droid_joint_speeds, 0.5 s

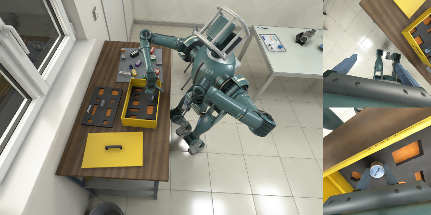R joints 99 42 -115 117 -92 70 -60, 390 -158 45, 0 0 -100, 73 68 0, 37. L joints 133 56 -100 115 -57 103 -119, 349 231 322, 0 0 -100, 0 -100 0, 110. Torso joints 350. Base. Camera 772 586 1107, -31 -48 -82, -87 49 4

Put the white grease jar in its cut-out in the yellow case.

[-0.02, -0.01, -0.01, -0.01, -0.02, -0.01, 0.00, 0.71, 0.00, 0.00, 0.00, 0.00, 0.00, 0.00, 0.00, 0.00, 0.000, 0.000, 0.000, 0.000]
